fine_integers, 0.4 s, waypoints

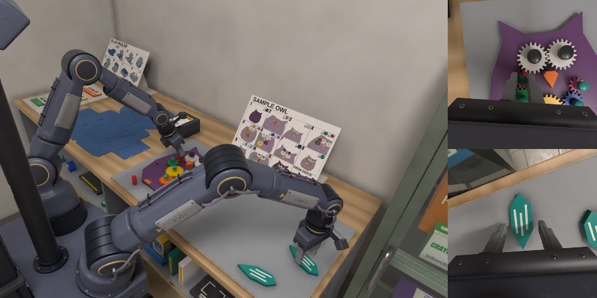R 498 -521 49, 0 1 -100, -97 24 0, 55. L 566 128 70, 41 -7 -91, -17 -99 0, 17. Base. Camera -141 -694 799, 65 53 -55, 67 -74 7
49802,-52081,4937,-19348,24650,104,5479,56601,12833,7003,30249,-2625,6635,1677,0,0,0

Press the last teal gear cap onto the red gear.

49797,-52083,4946,-19349,24651,104,5479,56595,12859,5693,30251,-2621,6619,0,5,-10,-2
